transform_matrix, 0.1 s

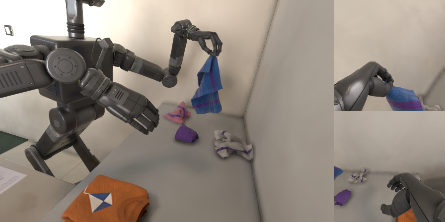R 467 -175 1082, 0 64 -77, 100 0 0, 50, tips 15 14 124, 21 79 125, 4 80 125, -12 80 122, -28 82 110. L 527 278 1233, 55 -15 -82, -79 21 -57, 0, tips 15 -48 121, 21 -56 125, 4 -59 125, -13 -53 122, -28 -55 109. Base. Camera 715 -563 1304, -38 83 -40, 89 45 9
right matrix: 0.000 1.000 0.003 0.467 0.767 -0.002 0.641 -0.175 0.641 0.002 -0.767 1.082; gripper: 0.050; thumb: 0.015 0.014 0.124; index: 0.021 0.079 0.125; middle: 0.004 0.080 0.125; ring: -0.012 0.080 0.122; little: -0.028 0.082 0.110
left matrix: -0.260 -0.791 0.555 0.527 -0.966 0.213 -0.148 0.278 -0.001 -0.574 -0.819 1.233; gripper: 0.000; thumb: 0.015 -0.048 0.121; index: 0.021 -0.056 0.125; middle: 0.004 -0.059 0.125; ring: -0.013 -0.053 0.122; little: -0.028 -0.055 0.109
base: 0.000 0.000 0.000

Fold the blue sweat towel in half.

right matrix: 0.013 1.000 0.014 0.468 0.686 -0.020 0.727 -0.161 0.727 0.000 -0.687 1.086; gripper: 0.052; thumb: 0.015 0.014 0.125; index: 0.021 0.080 0.125; middle: 0.004 0.081 0.125; ring: -0.012 0.081 0.122; little: -0.028 0.083 0.110
left matrix: -0.262 -0.790 0.554 0.527 -0.965 0.215 -0.150 0.251 0.000 -0.574 -0.819 1.233; thumb: 0.017 -0.060 0.115; index: 0.020 -0.046 0.121; middle: 0.004 -0.053 0.123
